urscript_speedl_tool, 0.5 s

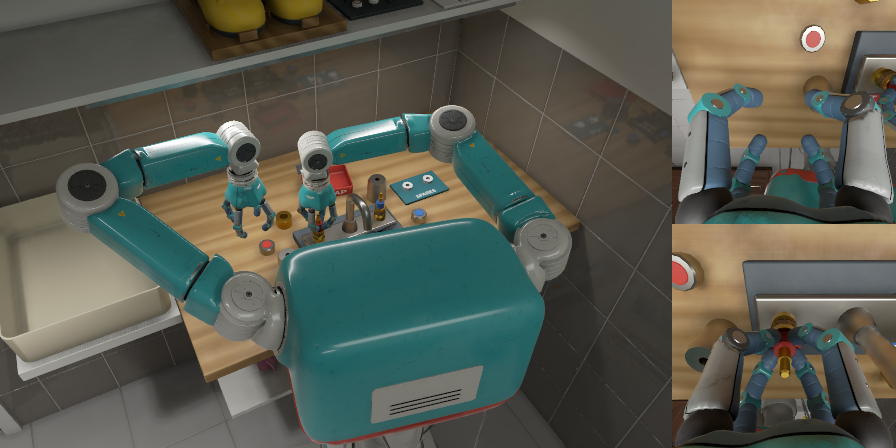R -46 948 959, 1 100 0, 95 0 -32, 14, tips 0 -14 123, 14 0 123, 0 14 123, -13 0 123. L -191 870 883, 0 100 0, 32 0 95, 54, tips 0 34 123, 34 0 123, 0 -34 123, -34 0 123. Base. Camera 1857, 0 70 71, 100 0 0

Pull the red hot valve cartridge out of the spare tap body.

speedl(in_tool([0.002, 0.000, -0.056, 0.07, -0.04, 0.00]), a=5) # right
rq_move(255) # right
set_thumb([0.000, 0.000, 0.000]) # right
set_index([0.000, 0.000, 0.000]) # right
set_middle([0.000, 0.000, 0.000]) # right
set_ring([0.000, 0.000, 0.000]) # right
speedl(in_tool([-0.016, 0.027, -0.042, -0.20, -0.27, 0.06]), a=5) # left
rq_move(146) # left
set_thumb([0.000, 0.000, 0.000]) # left
set_index([0.000, 0.000, 0.000]) # left
set_middle([0.000, 0.000, 0.000]) # left
set_ring([0.000, 0.000, 0.000]) # left
set_base([0.000, 0.000, 0.000])
